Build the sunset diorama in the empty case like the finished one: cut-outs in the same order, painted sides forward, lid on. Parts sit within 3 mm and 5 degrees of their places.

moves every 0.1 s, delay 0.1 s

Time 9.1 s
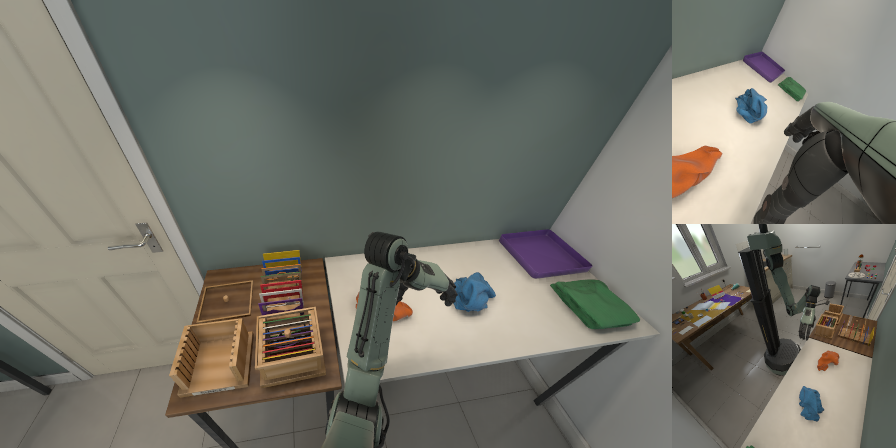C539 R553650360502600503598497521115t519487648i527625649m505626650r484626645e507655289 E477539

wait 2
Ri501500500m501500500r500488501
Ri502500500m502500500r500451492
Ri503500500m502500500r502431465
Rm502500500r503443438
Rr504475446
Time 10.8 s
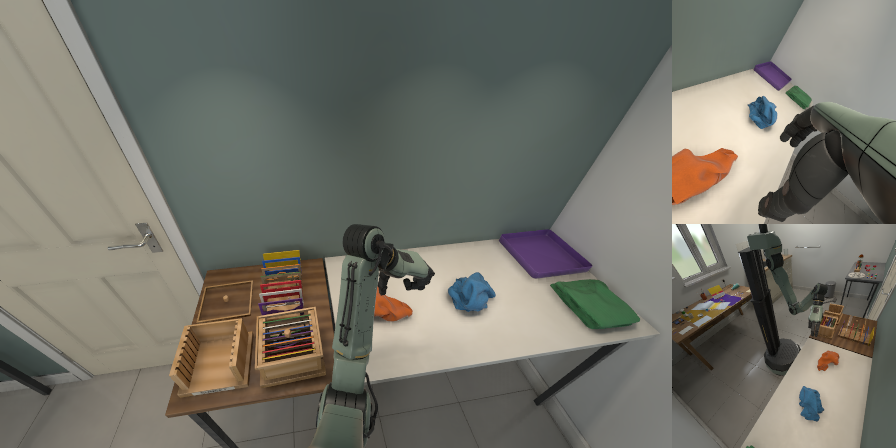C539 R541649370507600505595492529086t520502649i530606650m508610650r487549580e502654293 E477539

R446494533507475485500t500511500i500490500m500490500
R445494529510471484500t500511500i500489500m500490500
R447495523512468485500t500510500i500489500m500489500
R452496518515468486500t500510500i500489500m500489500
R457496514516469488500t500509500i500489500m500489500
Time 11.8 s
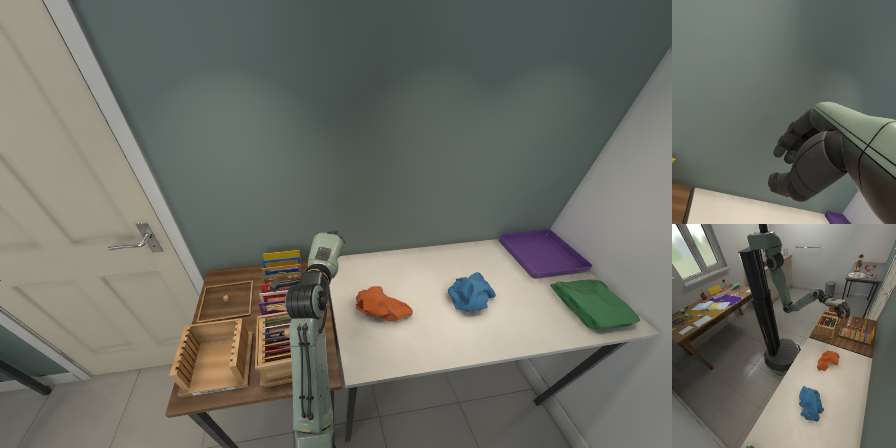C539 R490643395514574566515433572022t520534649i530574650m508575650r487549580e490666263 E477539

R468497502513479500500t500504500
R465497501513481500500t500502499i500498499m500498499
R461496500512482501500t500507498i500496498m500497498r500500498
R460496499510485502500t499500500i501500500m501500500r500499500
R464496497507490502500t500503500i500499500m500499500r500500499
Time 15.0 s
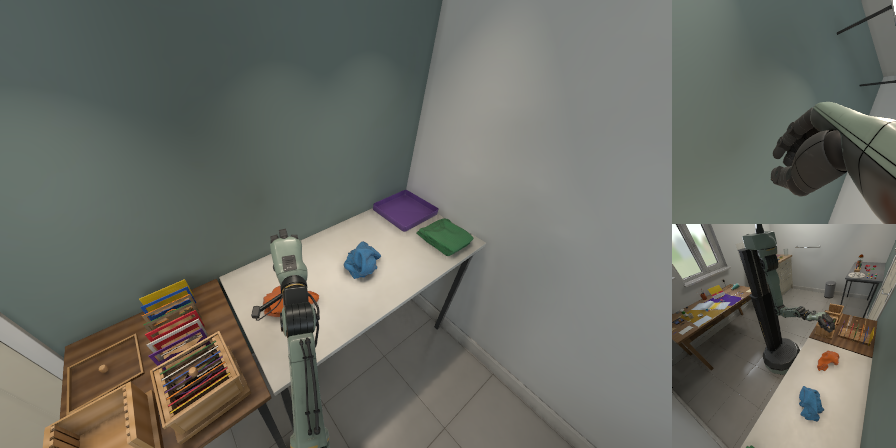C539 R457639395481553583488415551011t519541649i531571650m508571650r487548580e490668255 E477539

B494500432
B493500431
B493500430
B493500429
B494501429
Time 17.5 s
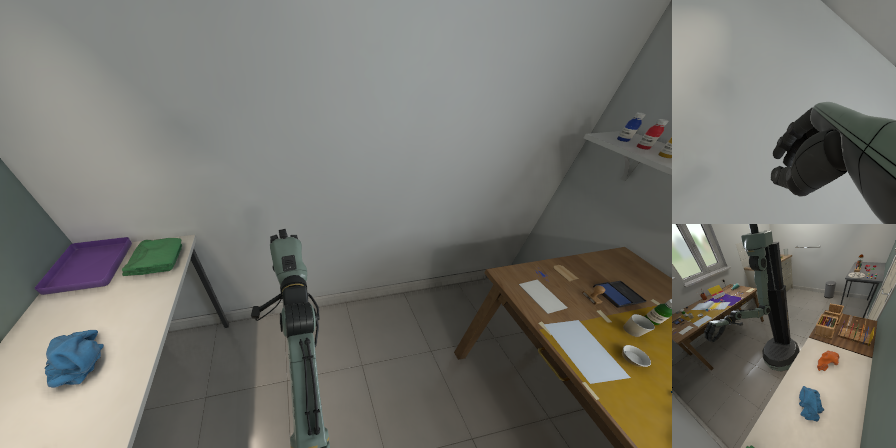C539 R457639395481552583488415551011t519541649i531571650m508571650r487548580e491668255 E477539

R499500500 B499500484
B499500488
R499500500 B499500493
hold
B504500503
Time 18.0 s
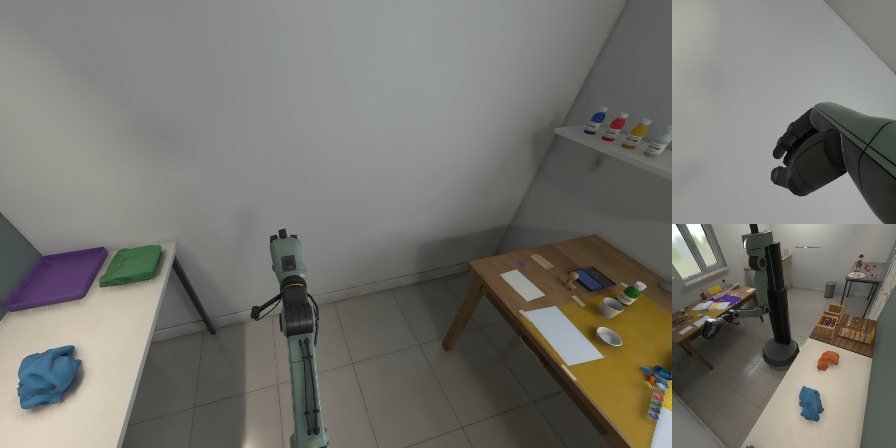C539 R457639395481553583488415551011t519541649i531571650m508571650r487548580e490668255 E477539

B510500510
B517500517
B524501524
R498501501 B531501531
B536501535
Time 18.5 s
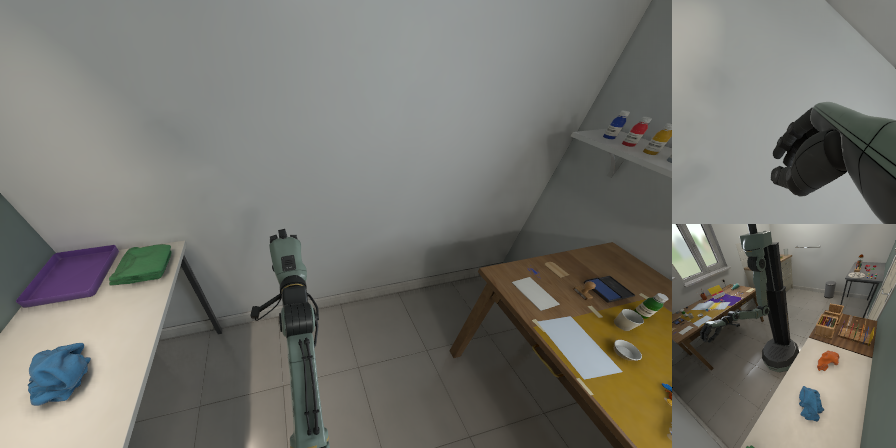C539 R457638395481552583488415551011t519541649i531571650m508571650r487548580e489668257 E477539

B542502539
B547502545
R498501501 B551503548
B555503552
B558503555
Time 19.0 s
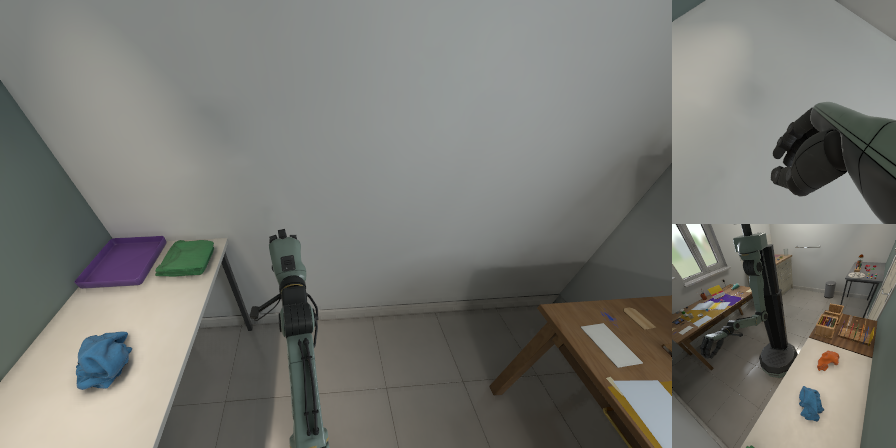C539 R456639395481552583488415551011t519541649i531571650m508571650r487548580e488668258 E477539

B561503557
B562504559
B563504560
B563504559
B563504557
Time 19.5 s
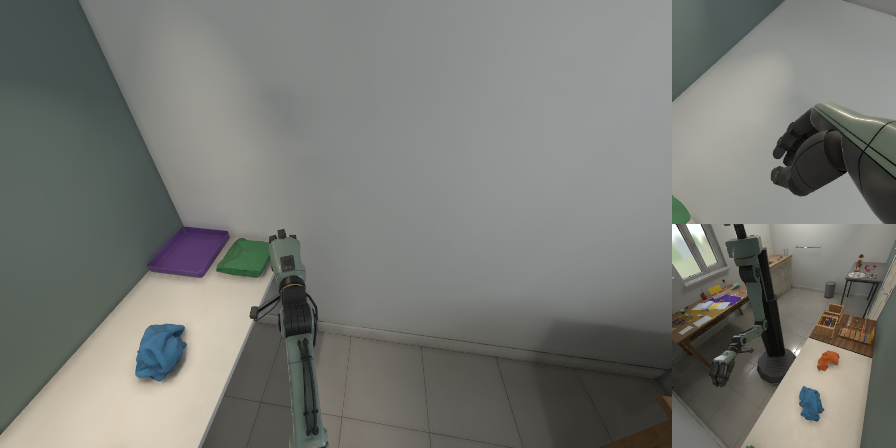C539 R456639395481553583488415551011t519541649i531571650m508571650r487548580e490668255 E477539

B561504556
B558503554
B555503551
B551503549
B547503544
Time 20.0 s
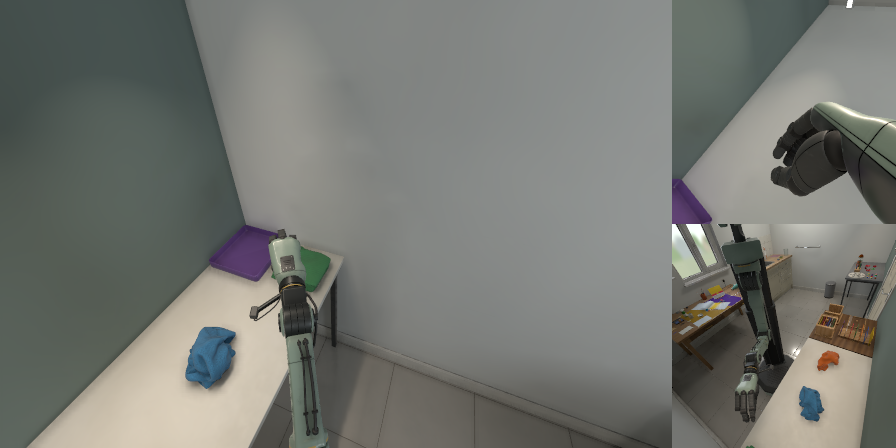C539 R456639395481553583488415551011t519541649i531571650m508571650r487548580e488668257 E477539

B542502538
B536502533
R501499499 B530502528
B524501521
B517501514
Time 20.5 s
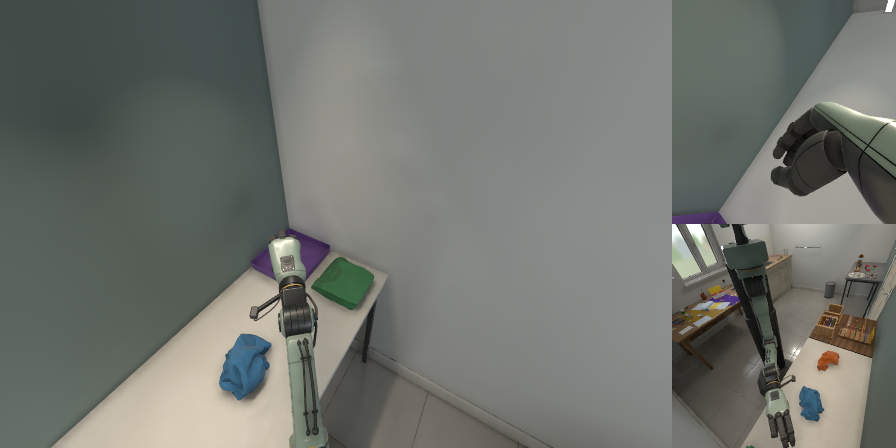C539 R456639395481553583488415551011t519541649i531571650m508571650r487548580e490668255 E477539

R502499499 B510501509
B504501505
B501501505
B500501511
B500501518
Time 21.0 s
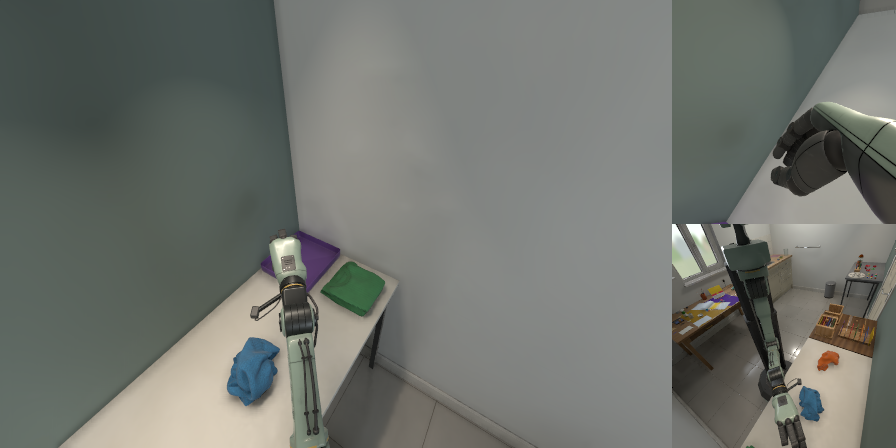C539 R457639395481553583488415551011t519541649i531571650m508571650r487548580e490668255 E477539

B500501524
B501501529
R499500500 B501501534
B501501538
B502501543
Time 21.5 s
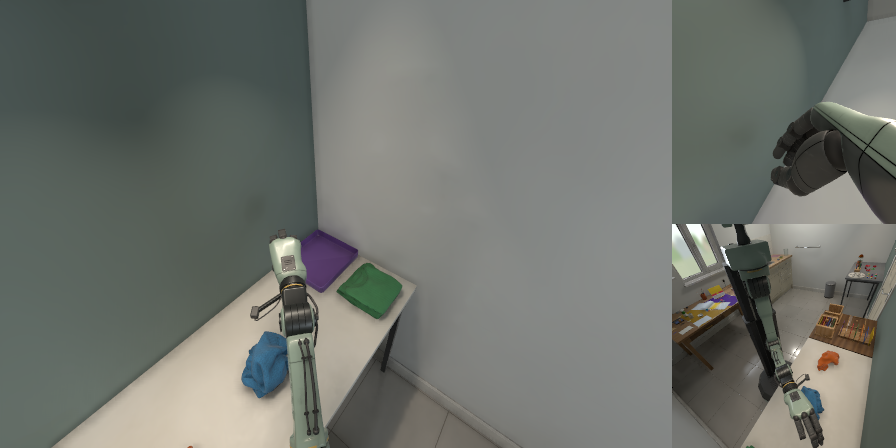C539 R457639395481553583488415551011t519541649i531571650m508571650r487548580e490668255 E477539

B502501547
R499500500 B502501550
B501501555
B501501559
B502501562
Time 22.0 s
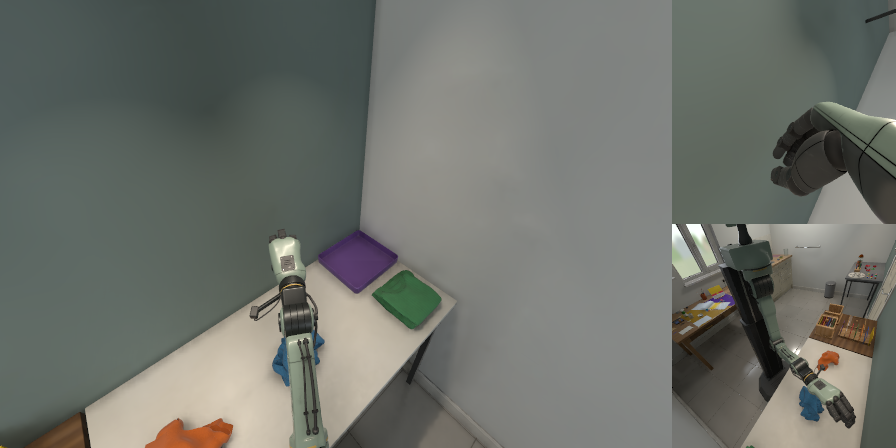C539 R456639395481553583488415551011t519541649i531571650m508571650r487548580e489668255 E477539

B502501564
R499500500 B502501565
B502501567
B502501567
B501501568
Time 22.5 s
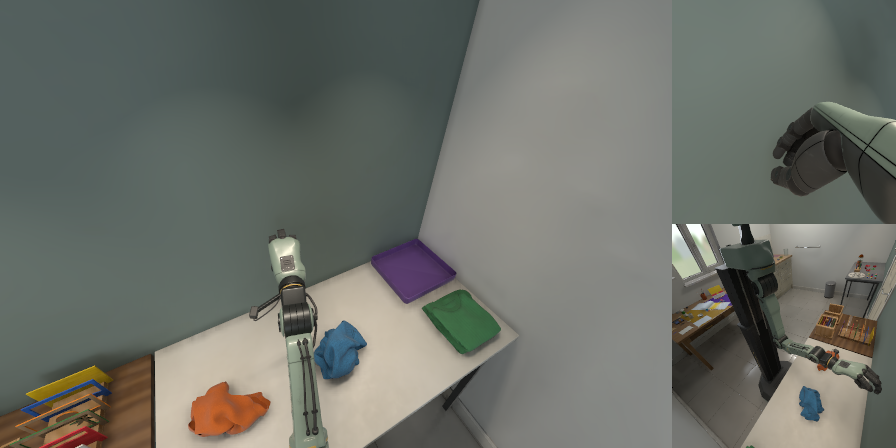C539 R456639395481553583488415551011t519541649i531571650m508571650r487548580e490668255 E477539

B501501569
B502501568
B502501566
B502501563
B501501562
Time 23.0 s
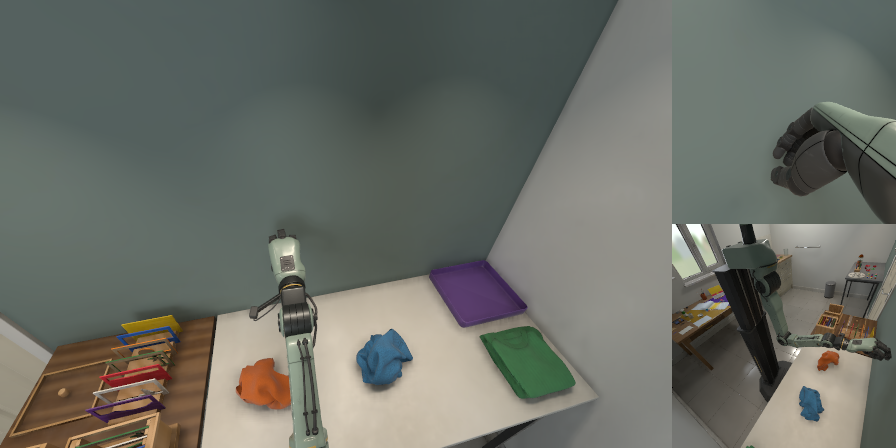C539 R456639395481553583488415551011t519541649i531571650m508571650r487548580e490668255 E477539

B501501559
B501502556
B501502552
B501502547
B501502543
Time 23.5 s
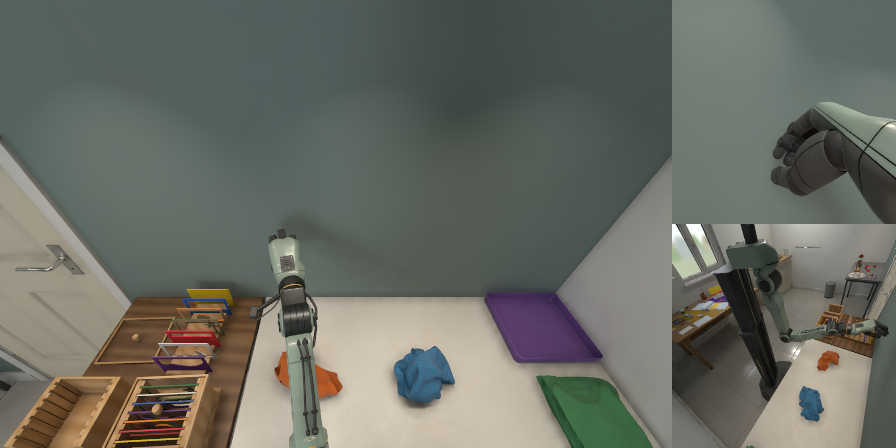C539 R456639395481553583488415551011t519541649i531571650m508571650r487548580e490668255 E477539

R501500500 B501502538
B501502533
B501502527
B500502522
R501500500 B500502516
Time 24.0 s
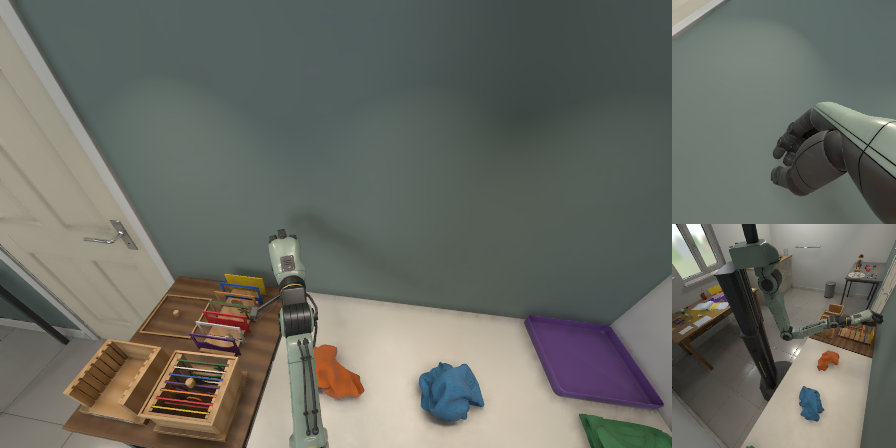C539 R456639395481553583488415551011t519541649i531571650m508571650r487548580e490668255 E477539

R502499500 B500502511
hold
hold
hold
B500500500 E508502
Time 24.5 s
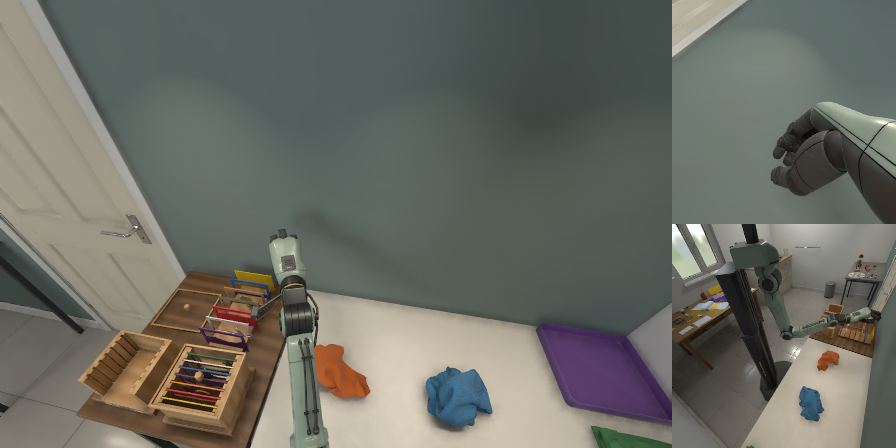C539 R457639395481553583488415551011t519541649i531571650m508571650r487548580e490668255 E477539

E532507
E566513
E596520
E614524
E613524
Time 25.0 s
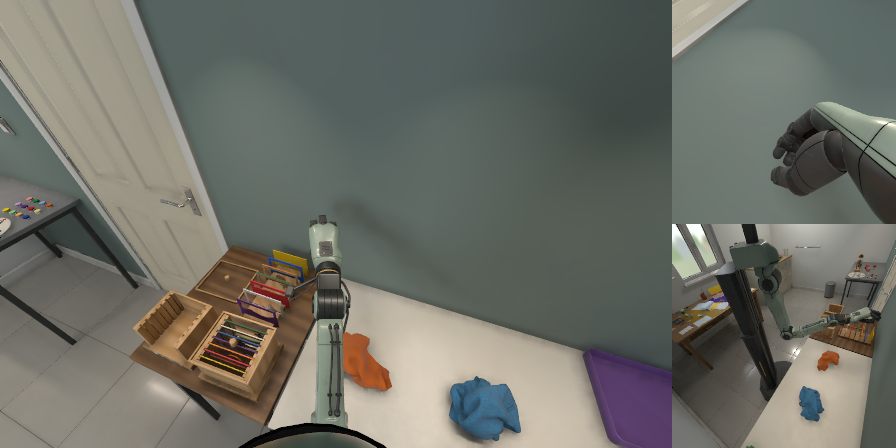C542 R496637401500552585500415552011t519541649i531571650m508571650r487548580e496667257 E490542

E594519
E560512
hold
hold
hold
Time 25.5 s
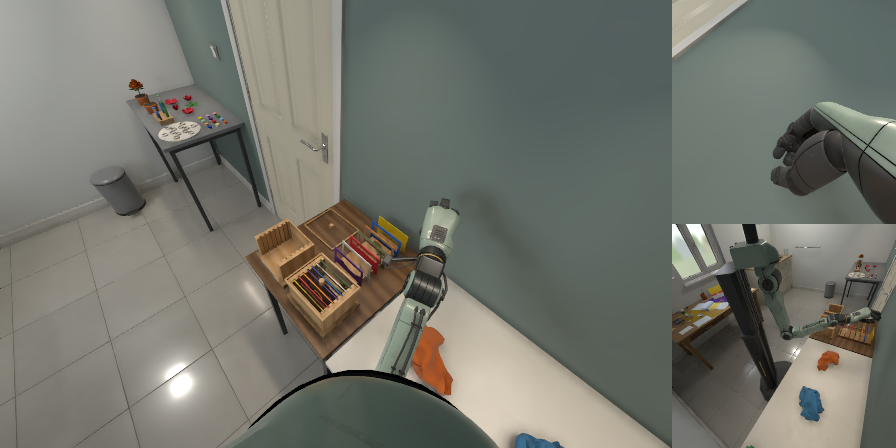C547 R571636385537553576523415547011t519541649i531571650m508571650r487548580e509665256 E516547

hold
hold
hold
R498503504
R495507509499501500500
R492512516496502502500
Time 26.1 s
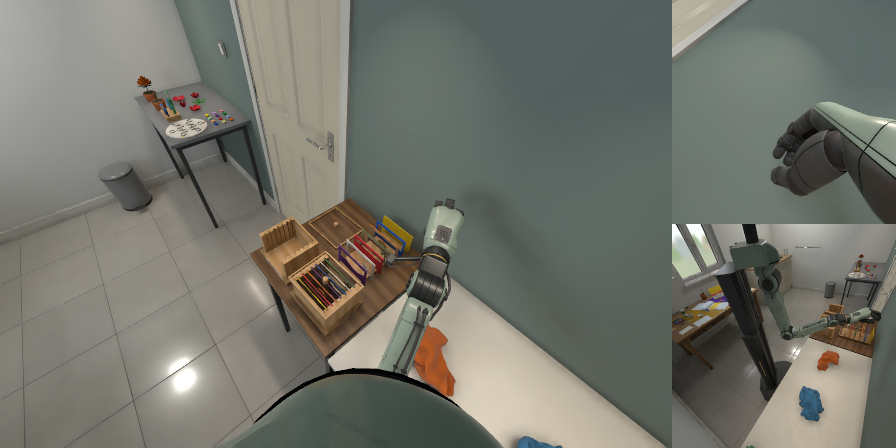C548 R572637386538553576524415547011t519541649i531571650m508571650r487548580e509665256 E517547

R489515522494503503500
R486515527491506505500
R485515529487508508500
R486514530485509509500
R485516531484511511500
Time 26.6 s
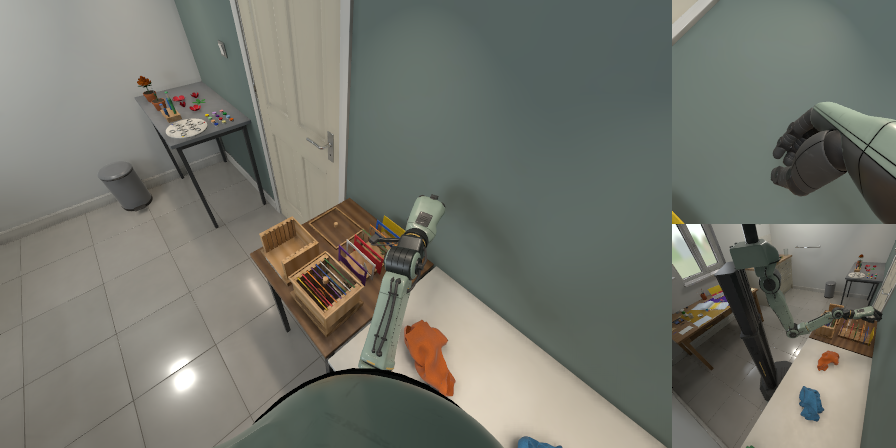C548 R567645397540566564535425556011t519541649i531571650m508571650r487548580e510663267 E517547

R485517532483512513500
R485517533483512514500
R486520532484511514500
R487524529486510513500
R489526526488509512500
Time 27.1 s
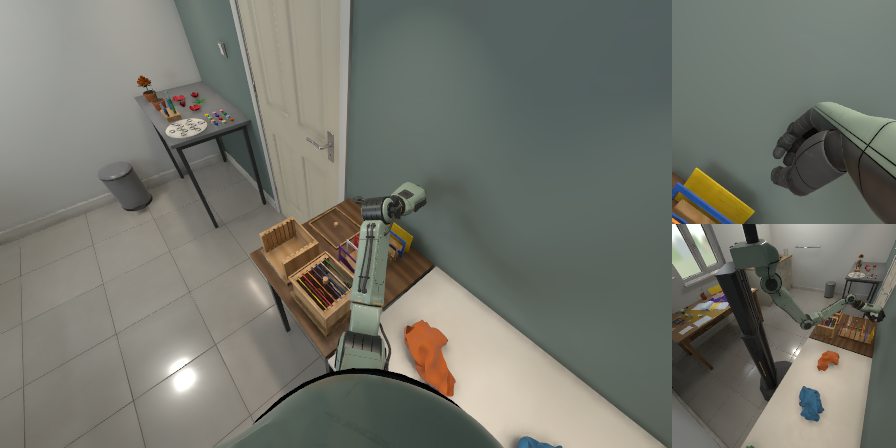C548 R558657415529591529565459564011t519541649i531571650m508571650r487548580e511651294 E517547

R490527522491506510500
R492527517495504506500
R494521510498502503500
R496513505
R499506502
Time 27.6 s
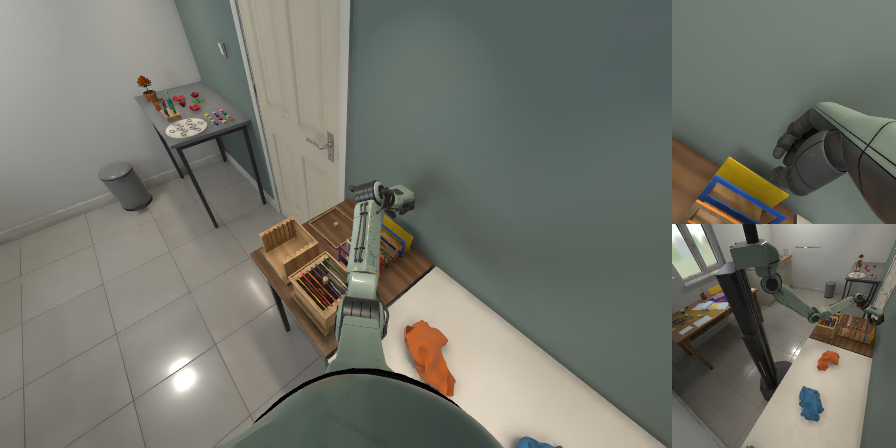C548 R553671424519597515575476561011t519541649i531571650m508571650r487548580e510640309 E517547

R500502501500500500500
hold
hold
R502505500
R505511501
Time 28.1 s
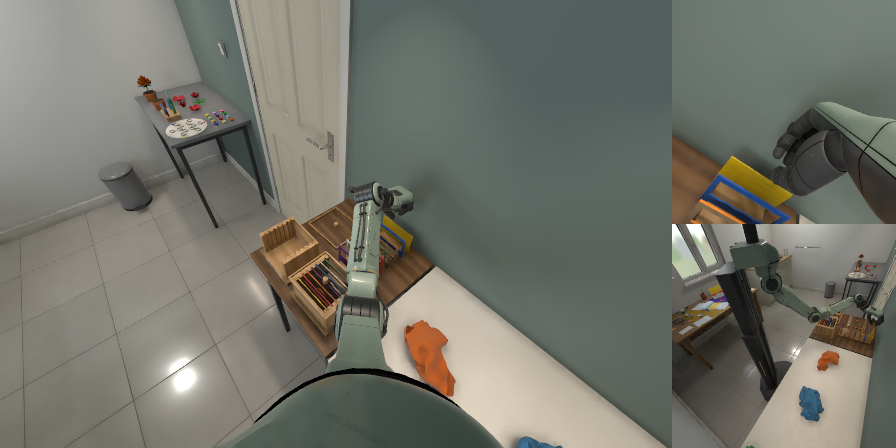C548 R553672424519597515575476561011t519541649i531571650m508571650r487548580e510640310 E517547

R509520504
R511526506
R511529506
R509527504
R505522502
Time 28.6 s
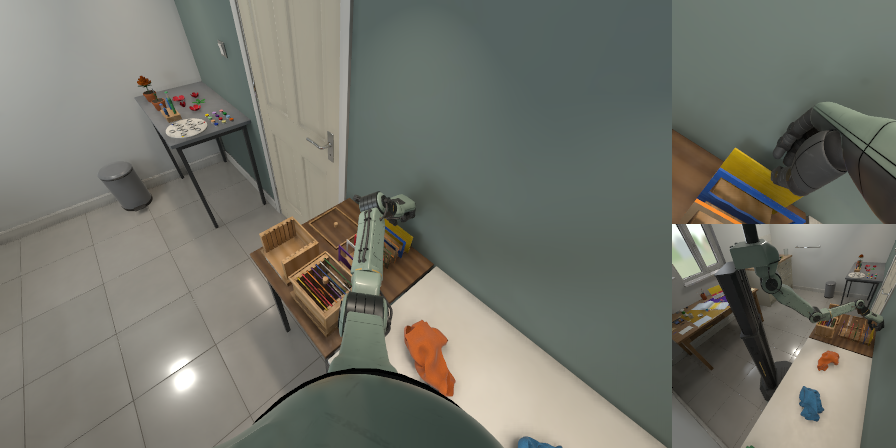C548 R558685427519597515575476561011t519541649i531571650m508571650r487548580e512639311 E517547

R501518500
R500512500
R500507500
R500503500
hold
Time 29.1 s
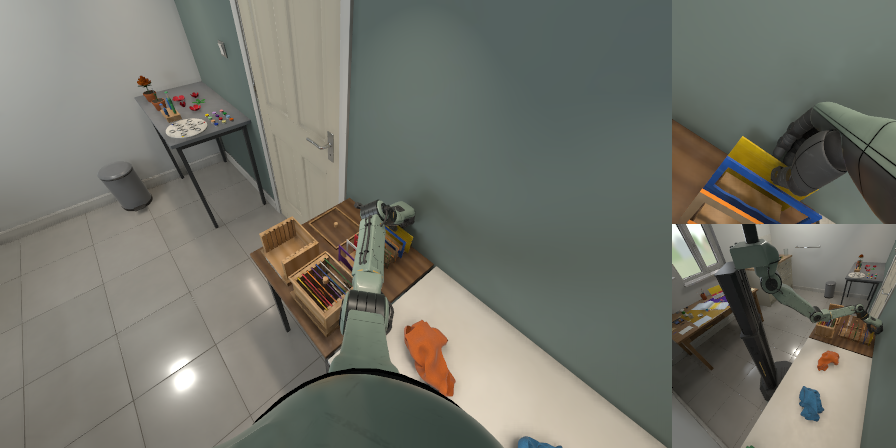C548 R559692427519597515575476561011t519541649i531571650m508571650r487548580e513638312 E517547

hold
Rt500502500i500499500m500498500
Rt500505500i500496500m500495500
Rt500505500m500495500
R500500500t500505500i500496500m500495500
Rt500505500i500496500m500495500
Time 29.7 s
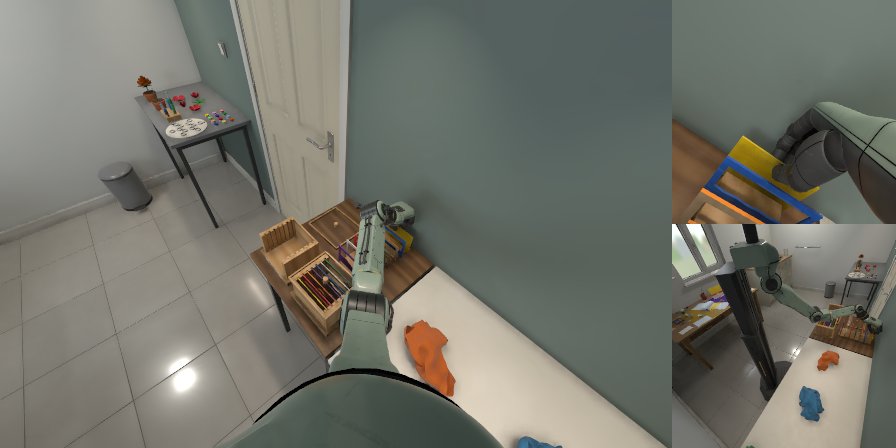C548 R558692427519597515575476561003t520545649i531567650m508567650r487548580e513638312 E517547

Rt500500499i500496501m500499500
Rt500502499i499500500m500498499
Rt500507498i499498499m499496498r500500499
Rt501513496i499497497m499494497r500500496
Rt501515496i499495498m499493497
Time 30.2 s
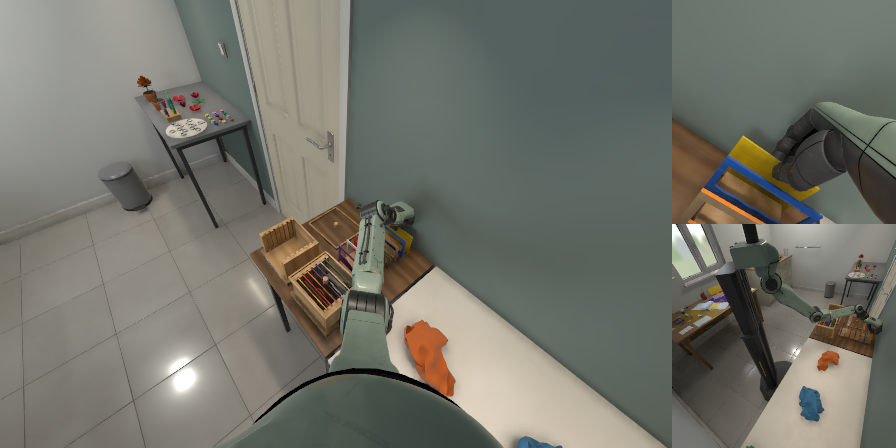C548 R558692427519597515575476561000t519546649i530566650m508565650r487549580e513638312 E517547

R500499500t502513496i499495498r500500496
R500494500r500500497
R500487500i499494498m500492496r500500497
R500476500t501512496r500500497
R500465500r500501497
